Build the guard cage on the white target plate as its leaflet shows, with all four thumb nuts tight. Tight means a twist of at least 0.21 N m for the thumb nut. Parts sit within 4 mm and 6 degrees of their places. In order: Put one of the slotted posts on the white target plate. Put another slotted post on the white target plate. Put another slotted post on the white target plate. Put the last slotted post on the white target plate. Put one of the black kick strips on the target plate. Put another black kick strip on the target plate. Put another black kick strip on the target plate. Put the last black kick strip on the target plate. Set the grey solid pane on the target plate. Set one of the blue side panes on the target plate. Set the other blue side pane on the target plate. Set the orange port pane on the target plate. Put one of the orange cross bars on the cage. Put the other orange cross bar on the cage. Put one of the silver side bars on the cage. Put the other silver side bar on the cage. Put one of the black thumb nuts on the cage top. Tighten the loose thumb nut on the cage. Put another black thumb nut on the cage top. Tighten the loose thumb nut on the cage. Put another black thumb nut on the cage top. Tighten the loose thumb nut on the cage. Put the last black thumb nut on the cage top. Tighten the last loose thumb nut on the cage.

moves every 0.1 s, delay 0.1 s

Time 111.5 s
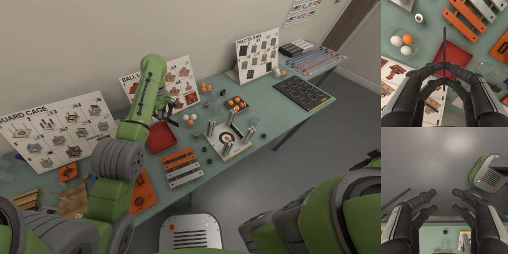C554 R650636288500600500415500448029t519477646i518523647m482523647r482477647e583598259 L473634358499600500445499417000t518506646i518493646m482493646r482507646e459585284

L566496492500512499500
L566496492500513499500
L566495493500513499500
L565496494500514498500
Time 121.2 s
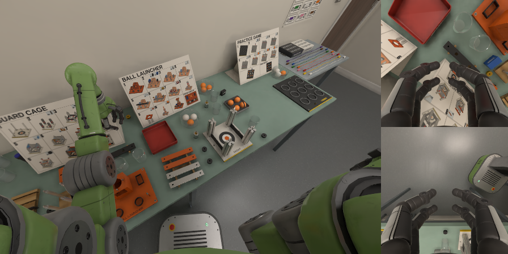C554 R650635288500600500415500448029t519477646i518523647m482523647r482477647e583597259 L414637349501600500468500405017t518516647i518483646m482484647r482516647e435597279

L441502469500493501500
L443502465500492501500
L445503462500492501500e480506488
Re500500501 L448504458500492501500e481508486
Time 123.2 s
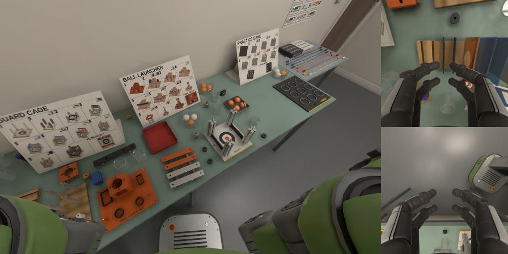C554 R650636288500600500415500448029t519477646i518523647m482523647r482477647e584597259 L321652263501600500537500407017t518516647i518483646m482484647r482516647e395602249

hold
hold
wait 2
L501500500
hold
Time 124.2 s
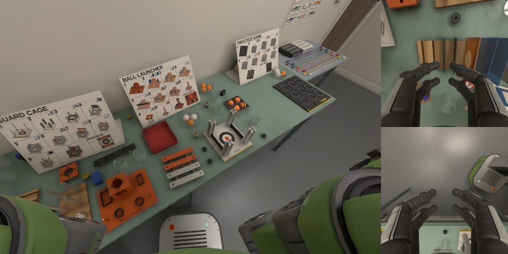C554 R650636288500600500415500448029t519477646i518523647m482523647r482477647e583597259 L321652263500600500537500407017t518516647i518483646m482484647r482516647e395602249

Re500499500 L490524499e493513501
L495534499
L499539499
L501537499
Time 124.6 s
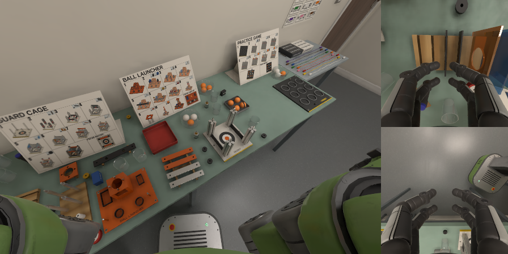C554 R650636288500600500415500448029t519477646i518523647m482523647r482477647e584597259 L317664263501600500538500408017t518516647i518483646m482484647r482516647e392606249

L502527499
L501516500
L500507499
L500502499
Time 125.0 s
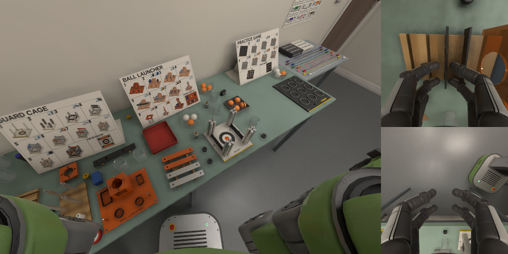C554 R650636288500600500415500448029t519477646i518523647m482523647r482477647e584597259 L317674263501600500538500408017t518516647i518483646m482484647r482516647e392611249

hold
hold
L501499499t500497500i500502500m500503500r500497500
L502499498t500495500i500505500m500505500r500495500
L502500497t500495500m500505500r500495500
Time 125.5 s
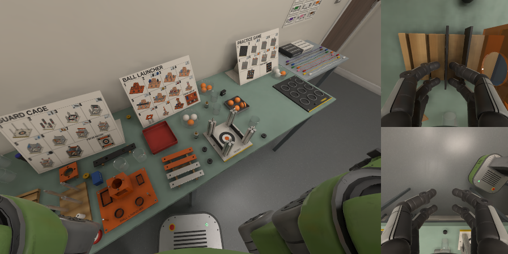C554 R650636288500600500415500448029t519477646i518523647m482523647r482477647e584597259 L317675263500600500538500408016t518516647i518484646m482484647r482516647e393612249

Lt500495500i500505500m500506500r500495500
Lt500495500i500505500m500506500r500495500
Lt500495500i500505500m500506500r500495500
Lt500495500i500505500m500505500r500494500
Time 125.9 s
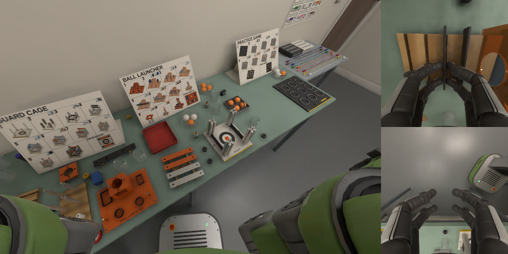C554 R650636288500600500415500448029t519477646i518523647m482523647r482477647e583597259 L317675262500600500538500408003t518509647i518490647m482491647r482509647e393612248

L501498499t500498499i500502499m500503499r500498499
L501491499t500490495i500514493m500516492r500485492
L500481499t500482489i500527484m500528482r500473483
L500468499t500476485i500533478m500535476r500466477
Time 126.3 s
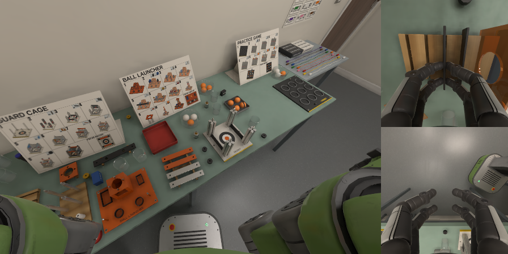C554 R650636288500600500415500448029t519477646i518523647m482523647r482477647e584597259 L318672262500600500538500408000t518507647i518492646m482493647r482507647e393612248

L500461499t500477486m500534477r500467478
L500468500i500532479
L502480501t500478487
L507482508
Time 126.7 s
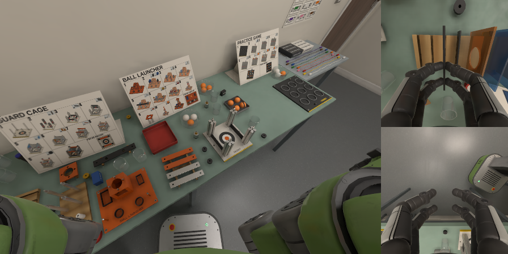C554 R650636288500600500415500448029t519477646i518523647m482523647r482477647e583597259 L318659262500600500538500408000t518506646i518492646m482493646r482507646e393606249

L514478516500499500500
L523470527
L530465537500499499500
L534469546500498499500
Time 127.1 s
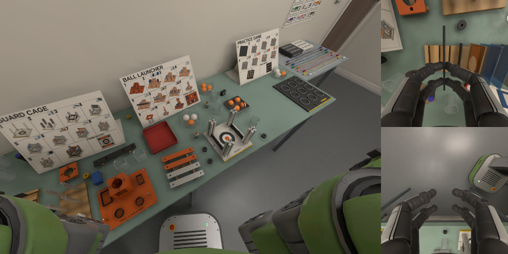C554 R650636288500600500415500448029t519477646i518523647m482523647r482477647e584597259 L325648271499600500539500408000t518506646i518492646m482493646r482507646e397602251

L537479551
L538488554500499499500
L538493555500499499500e518496521
L539495556
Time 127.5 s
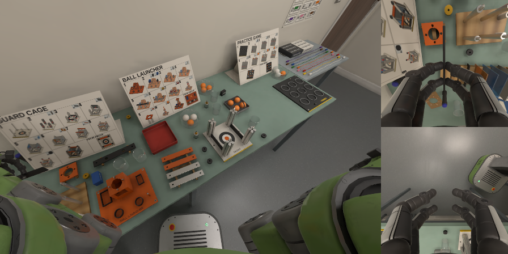C554 R650636288500600500415500448029t519477646i518523647m482523647r482477647e583597259 L340640293499600500541500409000t518506646i518492646m482493646r482507646e406597259

L540496555501499499500
L543497552
L546497550500499499500
L548496548500499499500
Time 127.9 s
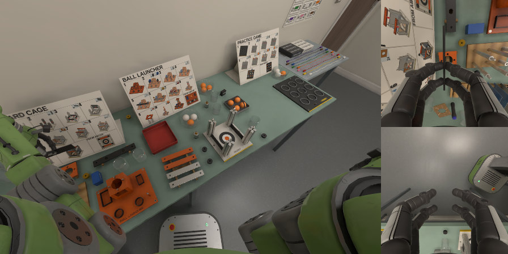C554 R650636288500600500415500448029t519477646i518523647m482523647r482477647e583597259 L356638314499600500542500409000t519506646i518492646m482493646r482507646e415595267

L550496546e518500518
L552497542501499499500e519502517
L554497538e520499515
L557497535e521499514
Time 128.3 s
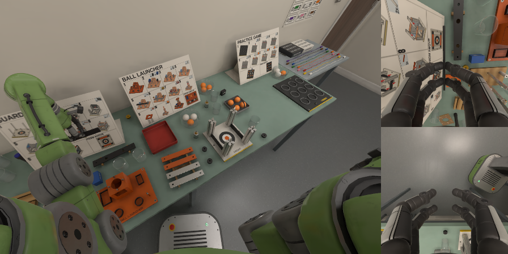C554 R650635288500600500415500448029t519477646i518523647m482523647r482477647e583597259 L381636336499600499544500410000t519506646i518492646m482493646r482507646e423594275

L559497532e522501513
L560497528501499499500e523498512
L561497525e523497509
L563497521e524500509
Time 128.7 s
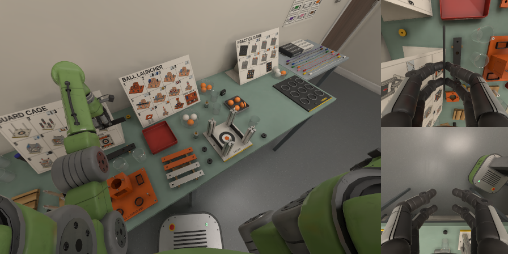C554 R650636288500600500415500448029t519477646i518523647m482523647r482477647e583597259 L407636350500600500544500410000t519506646i518492646m482493646r482507646e432593280

L564497517500500500500e524500508
L566497513e525498506
L566497509500499499500e525499505
L566497505e524500503
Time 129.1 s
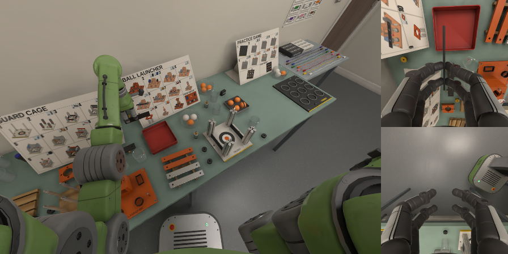C554 R650636288500600500415500448029t519477646i518523647m482523647r482477647e583597259 L432635357499600500545500410000t519506646i518492646m482493646r482507646e443593283

L566497502e525498502
L566497497500499499500e525498501
L566497494e525500499
L565496491e525499499
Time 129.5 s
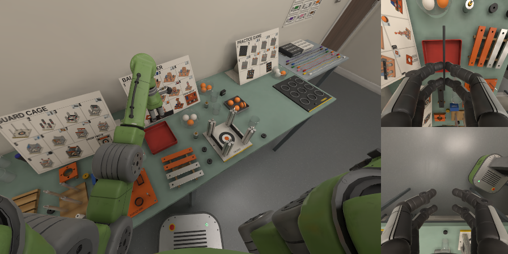C554 R650636288500600500415500448029t519477646i518523647m482523647r482477647e583597259 L465634358499600499546500411000t519506646i518492646m482493646r482507646e454592284

L565496488e526497499
L565496485500499499500e526497499
L564495484e527497499
L564495483501499499500e528495499
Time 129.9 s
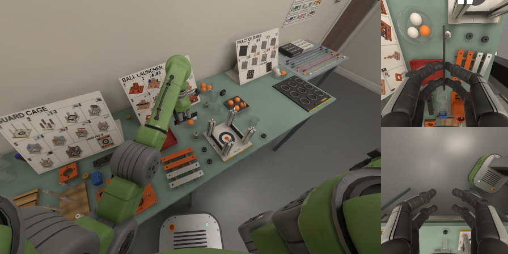C554 R650636288500600500415500448029t519477646i518523647m482523647r482477647e583597259 L494632353499600500547500412000t519506646i518492646m482493646r482507646e466591284

L564495482e529494501
L564496483500499499500
L564495484500498499500
L565495486e537491506
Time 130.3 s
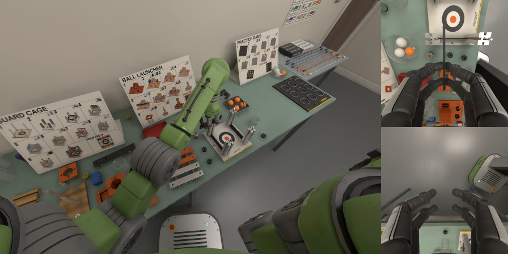C554 R650636288500600500415500448029t519477646i518523647m482523647r482477647e583597259 L522631346499600500548500413000t519506646i518492646m482493646r482507646e479588284

L563495488500499499500e539492508
Re501500501 L556495491500499499500e536489508
L546494494501498499500e530486506
L529497496e519492503
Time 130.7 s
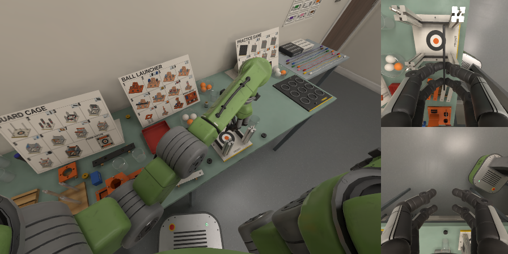C554 R650635288500600500415500448029t519477646i518523647m482523647r482477647e582597259 L548628341499600499550500414000t519506646i518492646m482493646r482507646e495582287

L512502498
L502514500
L498525500
L498526499
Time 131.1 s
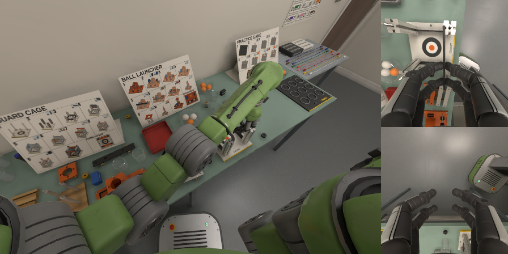C554 R650635288500600500415500448029t519477646i518523647m482523647r482477647e582597259 L555632340499600499551500414000t519506646i518492646m482493646r482507646e500581288

L499518499
L499510499
hold
hold
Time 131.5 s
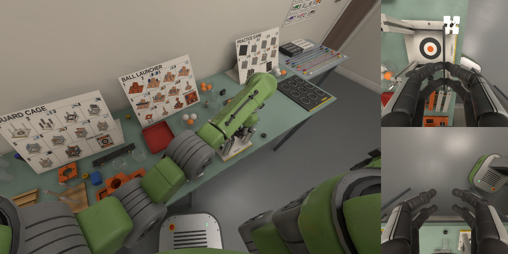C554 R650635288500600500415500448029t519477646i518523647m482523647r482477647e582597259 L555639340499600500551500414000t519506646i518492646m482493646r482507646e500587287

hold
hold
hold
L498499498
L497498498
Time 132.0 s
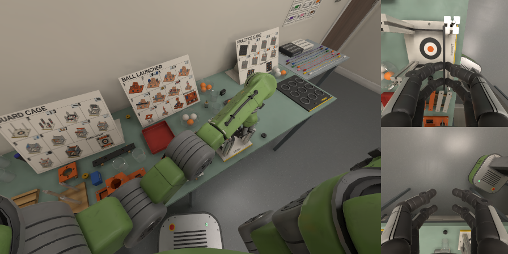C554 R650635288500600500415500448029t519477646i518523647m482523647r482477647e582597259 L555639341500600500551500414000t519506646i518492646m482493646r482507646e500587287

hold
hold
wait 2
L501501498
L503502497500501499500
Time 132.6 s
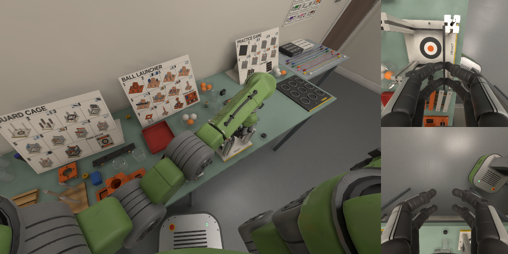C554 R650635288500600500415500448029t519477646i518523647m482523647r482477647e582597259 L554639340500600500551500414000t519506646i518492646m482493646r482507646e499587287

L503502496
L502502495501501500500
L503502496501502500500
L503502496
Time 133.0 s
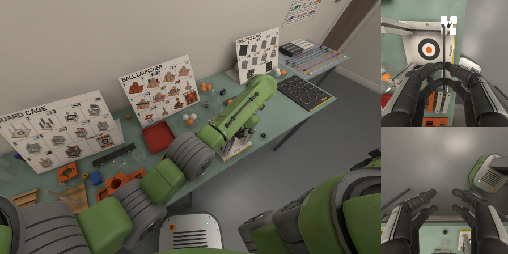C554 R650635288500600500415500448029t519477646i518523647m482523647r482477647e582597259 L556640339500600500550500413000t519506646i518492646m482493646r482507646e500588286

L503502497
L501503498
L500504498
L500505499
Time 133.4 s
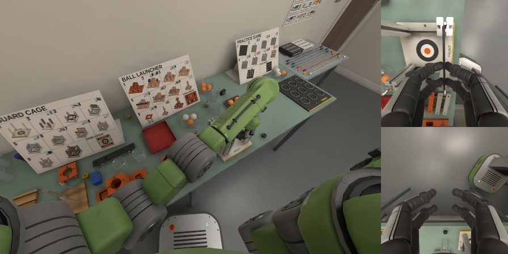C554 R650635288500600500415500448029t519477646i518523647m482523647r482477647e582597259 L557641339500600500549500413000t518506646i518492646m482493646r482507646e501589286

L500506499
L500500499500500500500
hold
hold
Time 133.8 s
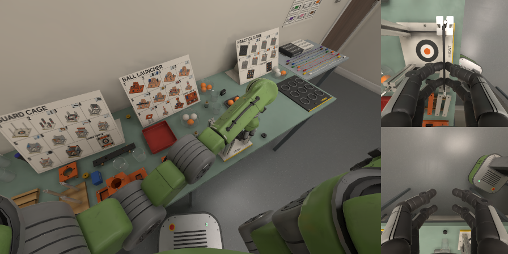C554 R650635288500600500415500448029t519477646i518523647m482523647r482477647e583597259 L557642339501600501549501413000t518506646i518492645m482493646r482507646e501590286

hold
hold
hold
L501500499
L501499499
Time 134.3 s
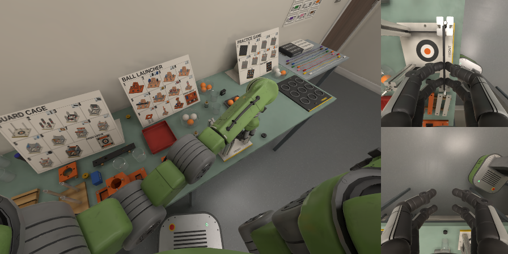C554 R650635288500600500415500448029t519477646i518523647m482523647r482477647e583597259 L557642339501600501549501413000t518506646i518492645m482493646r482507646e501589286

L501497499
L500496499
L500497500
L497497504
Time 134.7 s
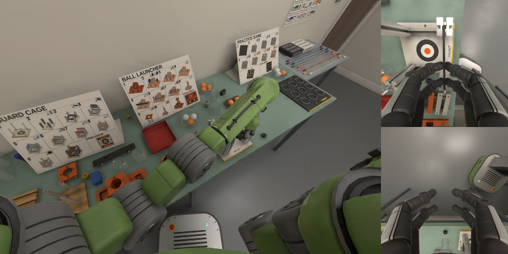C554 R650635288500600500415500448029t519477646i518523647m482523647r482477647e583597259 L557641339500600501549501413000t518506646i518492645m482494646r482507646e501588286

L495497508
L495499507
hold
hold
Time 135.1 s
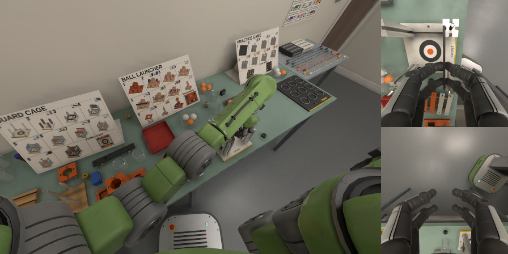C554 R650635288500600500415500448029t519477646i518523647m482523647r482477647e582597259 L556641341500600501549500413000t519506646i518492645m482493646r482507646e500588287

hold
hold
hold
L499497499
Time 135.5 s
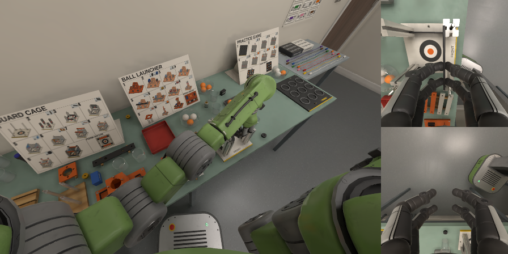C554 R650635288500600500415500448029t519477646i518523647m482523647r482477647e582597259 L556641341500600501549500413000t519506646i518492645m482493646r482507646e500588287

L499494499
L499493499
L498494498
hold
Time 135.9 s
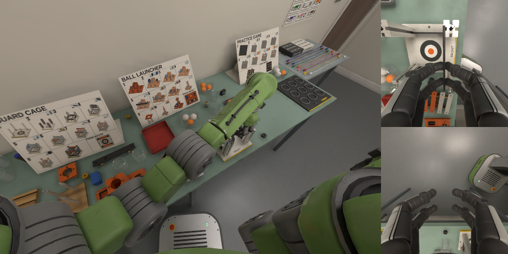C554 R650635288500600500415500448029t519477646i518523647m482523647r482477647e582597259 L556639341500600501549500413000t519506646i518492645m482493646r482507646e500587287

hold
L499499499
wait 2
L499500497
L499501494
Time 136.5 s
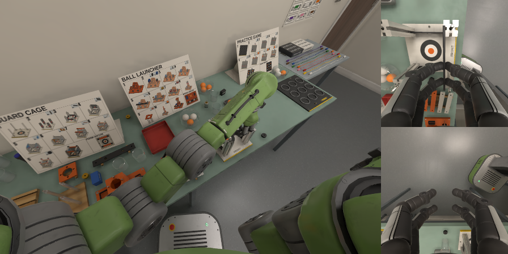C554 R650635288500600500415500448029t519477646i518523647m482523647r482477647e582597259 L556639341500600501549500413000t519506646i518492645m482493646r482507646e500586287

L499501493500501500500
L499501493
L500502493
L500501493
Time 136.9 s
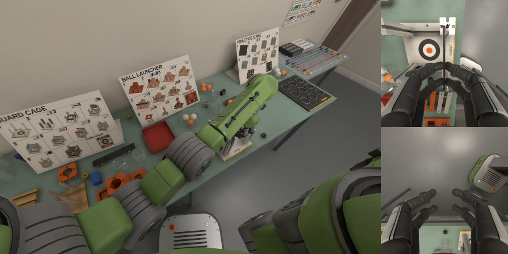C554 R650635288500600500415500448029t519477646i518523647m482523647r482477647e582597259 L556639339500600501548500412000t519506646i518492645m482493646r482507646e500587286

L499502495
L499504497
L499504499
L499504499
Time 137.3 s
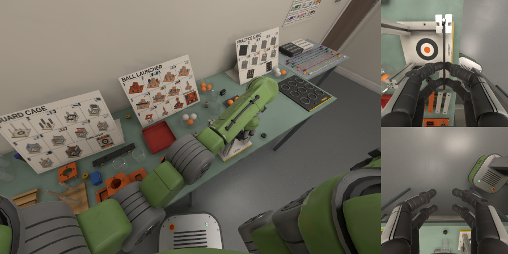C554 R650635288500600500415500448029t519477646i518523647m482523647r482477647e582597259 L556641338500600501548500412000t519506646i518492645m482493646r482507646e499589285

L498504499
L498505498
hold
L499503499
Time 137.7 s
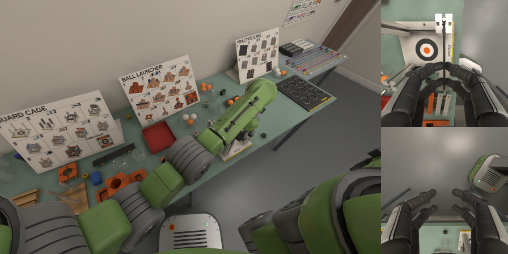C554 R650635288500600500415500448029t519477646i518523647m482523647r482477647e582597259 L556642338501600501548500412000t519506646i518492645m482493646r482507646e499590285

hold
hold
L498499498
L498495498
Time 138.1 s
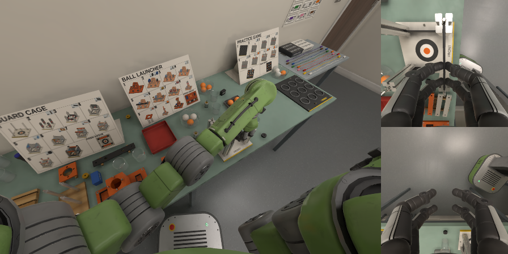C554 R650635288500600500415500448029t519477646i518523647m482523647r482477647e582597259 L556643338501600501548501412000t519506646i518492645m482493646r482507646e499590285

L498492498
L498490500
L496493504
L493496508
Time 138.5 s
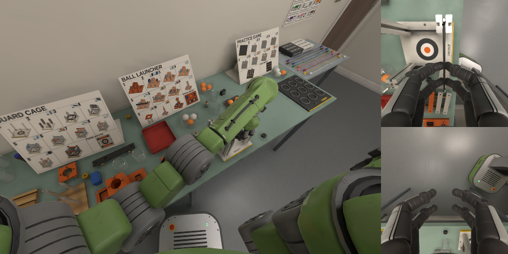C554 R650635288500600500415500448029t519477646i518523647m482523647r482477647e582597259 L556640338500600501548500412000t519506646i518492645m482493646r482507646e499588285

L494498506
hold
hold
hold
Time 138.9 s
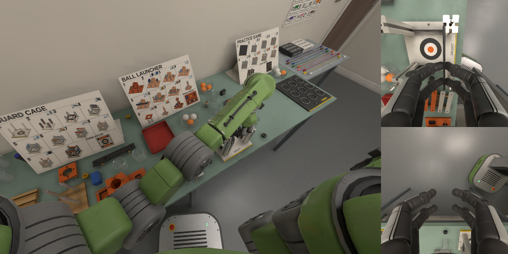C554 R650635288500600500415500448029t519477646i518523647m482523647r482477647e582597259 L554639341500600500548500412000t519506646i518492645m482493646r482507646e499587286

hold
L500500496
L501500494
L501500494
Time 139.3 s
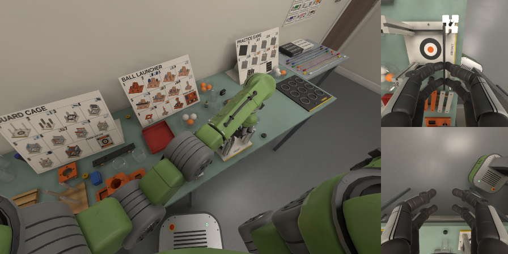C554 R650635288500600500415500448029t519477646i518523647m482523647r482477647e582597259 L554639340500600501548500412000t519506646i518492645m482493646r482507646e499587286

L501501494
L501501493
L501500493
L500501496
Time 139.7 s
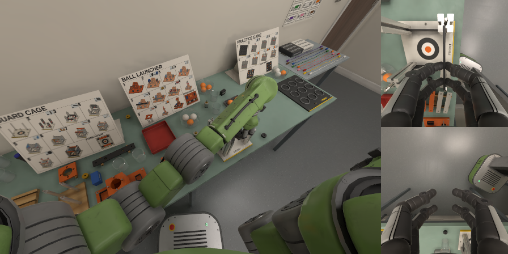C554 R650635288500600500415500448029t519477646i518523647m482523647r482477647e582597259 L555640338500600501548500412000t519506646i518492645m482493646r482507646e499588285

L499504498
L498505499
L498505499
L499504499
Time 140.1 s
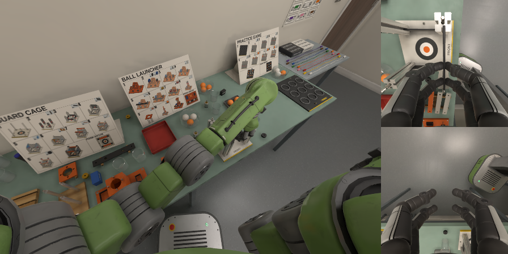C554 R650635288500600500415500448029t519477646i518523647m482523647r482477647e582597259 L556642337500600501548500412000t519506646i518492645m482493646r482507646e499589284

L499504498
Le502503501
hold
L499499499
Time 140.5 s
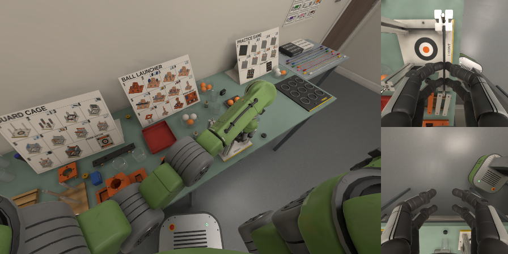C554 R650635288500600500415500448029t519477646i518523647m482523647r482477647e582597259 L555643337500600501548500412000t519506646i518492645m482493646r482507646e499590284

hold
hold
L499503499
L499510499
L499520498t500479488i500532480m500534477r500468479
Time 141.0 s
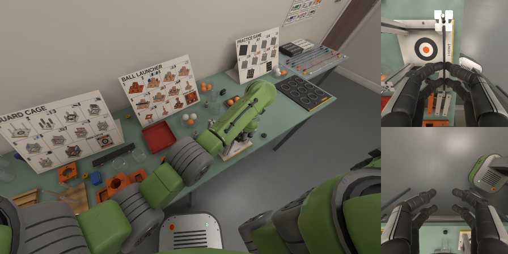C554 R650635288500600500415500448029t519477646i518523647m482523647r482477647e582597259 L556644337500600501548500412000t519506646i518492645m482493646r482507646e499591284

L499528498
L499538499
L499544499
L498541498
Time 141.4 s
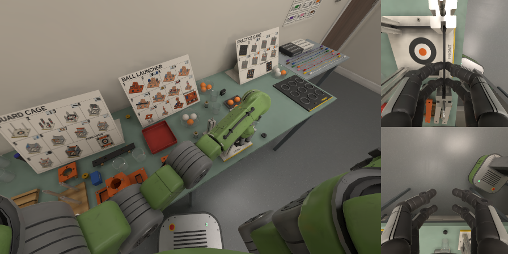C554 R650635288500600500415500448029t519477646i518523647m482523647r482477647e582597259 L556656337500600500548500412000t519506646i518492645m482493646r482507646e499596284

L498533498
L499522499e501511500
L499513499e501507501
L499506499e501504500
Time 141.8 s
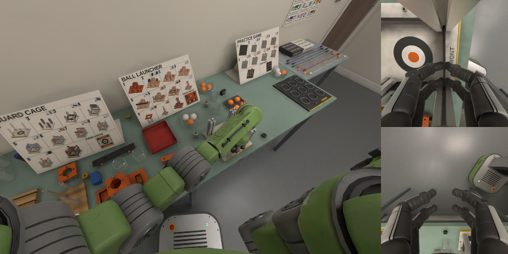C554 R650635288500600500415500448029t519477646i518523647m482523647r482477647e582597259 L555670337500600500548500412000t519506646i518492645m482493646r482507646e499603284

Le501502500
hold
hold
Lt500484491i500525486m500527483r500475485
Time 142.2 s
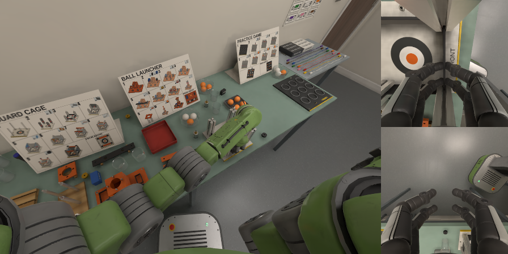C554 R650634288500600500415500448029t519477646i518523647m482523647r482477647e582596259 L556672337500600500548500412000t519507646i518492646m482493646r482508646e499603284

L499499499t500494497i500509496m500510495r500491496
Lt500501500i500499500m500499500r500501500
L499499498t500501500i500499500m500499500
Lt500501500i500499500m500499500r500501500
L499498499t500502500i500498500m500498500r500502500
L499490499t500506500i500495500m500494500r500505500
L499479499t500507500i500492500m500492500r500507500
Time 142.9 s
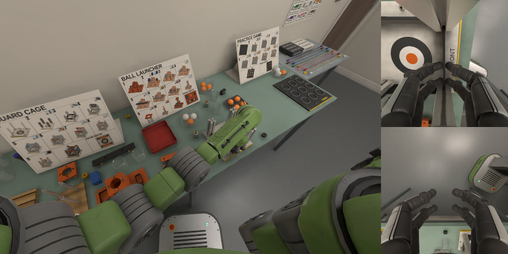C554 R650634288500600500415500448029t519477646i518523647m482523647r482477647e582596259 L556671337500600500548500412003t519509646i518490646m482491647r482510646e499603284

L499462499i500495500m500494500
L499447499t500503500
L499439499e504469503
L499436499e505467504
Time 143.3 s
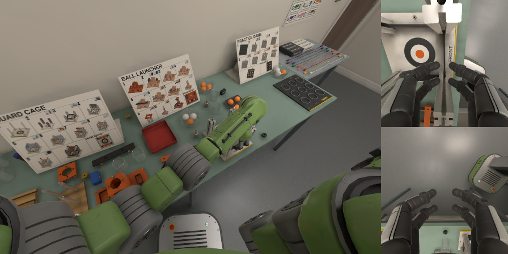C554 R650634288500600500415500448029t519477646i518523647m482523647r482477647e582596259 L556656337501600501548501412016t519516646i518483646m482484647r482516646e498597284

L499440499
L499449499
L498465499e505480504
L495480499e502493503
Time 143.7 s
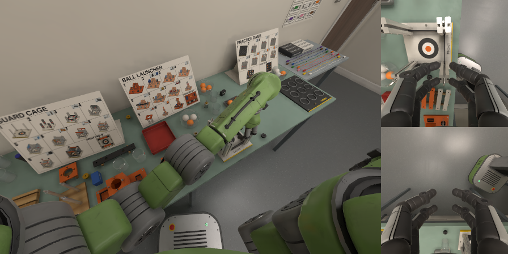C554 R650636288500600500415500448029t519477646i518523647m482523647r482477647e582598259 L556634337501600501548501412017t519516646i518483646m482483647r482517647e499585285

L483494500e492504500
L468500501
L450505503499501501500
L436506507
